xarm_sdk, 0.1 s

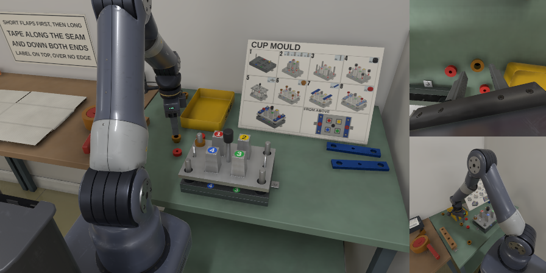R 511 63 61, -1 -1 -100, 93 38 -1, 47. Base. Camera -297 -297 681, 76 24 -61, 27 -96 -5
arm.set_servo_cartesian([511.3, 63.2, 61.0, -179.5, 0.2, 112.3])
arm.set_gripper_position(362)
base.move(0.0, 0.0, 0.0)

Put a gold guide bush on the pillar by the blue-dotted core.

arm.set_servo_cartesian([510.3, 62.6, 53.6, -179.8, 0.1, 112.3])
